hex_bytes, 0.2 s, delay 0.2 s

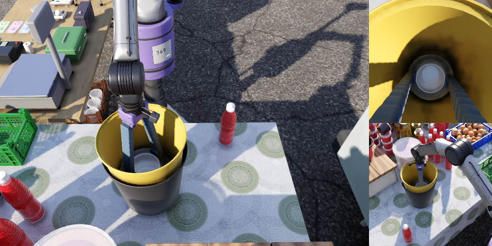R -152 911 599, 0 100 0, -59 0 -81, 111. Camera 1086, 0 75 66, 100 0 0

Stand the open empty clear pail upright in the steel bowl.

8047FE72080080080069C
